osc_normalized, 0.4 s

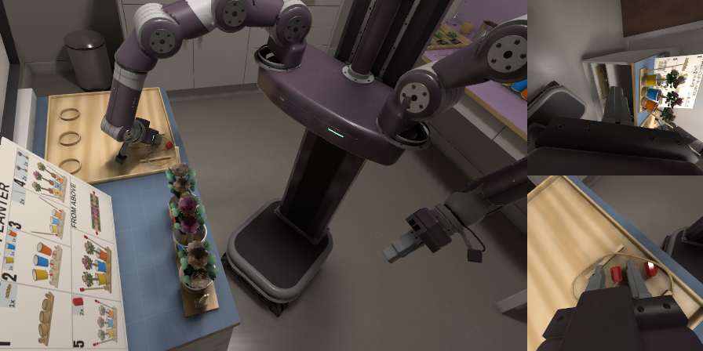R 318 -450 27, -58 -31 -75, -47 89 0, 40. L 246 326 180, 64 -31 -70, 45 -59 67, 0. Base. Camera 729 242 762, -58 -34 -75, -64 76 15

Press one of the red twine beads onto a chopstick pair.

[0.000, 0.007, 0.003, 0.000, 0.000, 0.000, 1.00, 0.000, 0.000, 0.000, 0.000, 0.000, 0.000, 1.00, 0.000, 0.000, 0.000]
